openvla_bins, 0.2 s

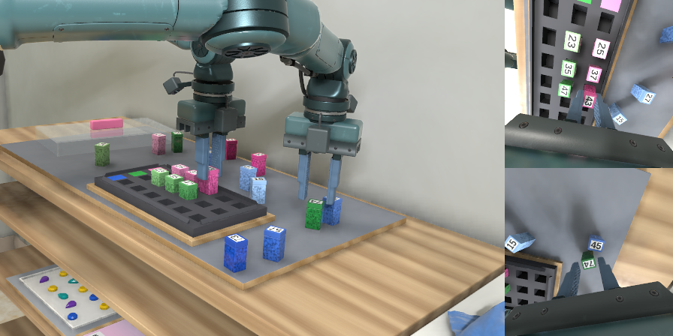R 101 40 889, -6 95 29, 94 15 -29, 34. L -72 4 958, -6 95 29, 72 -16 68, 20. Base. Camera 358, 6 -96 -29

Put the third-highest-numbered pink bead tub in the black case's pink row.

128 132 129 128 128 128 78 128 132 129 128 128 128 23 128 128 128
